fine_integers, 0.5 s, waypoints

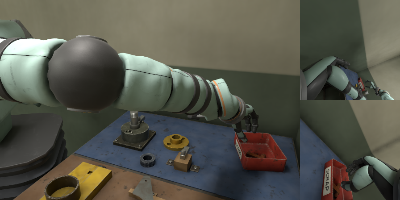R 702 -196 79, 38 1 -92, 77 55 32, 26, tips 13 20 104, 20 58 105, 5 59 105. L 220 210 104, 55 -78 31, -83 -49 24, 81, tips 13 10 103, 18 -89 104, 3 -90 105. Camera 362 -676 394, 16 92 -37, 98 -18 -3
70249,-19582,7938,13214,24558,2705,2561,1275,2030,10447,2007,5831,10504,518,5871,10531,22046,21039,10409,13595,-4926,16330,8060,1272,1036,10330,1783,-8903,10426,340,-8953,10525

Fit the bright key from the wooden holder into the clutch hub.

63012,-19432,8740,19775,20765,3691,2549,1292,2044,10463,2011,5846,10506,520,5863,10535,22054,20986,10398,13598,-4925,16340,8060,1269,1025,10334,1784,-8896,10429,340,-8945,10527
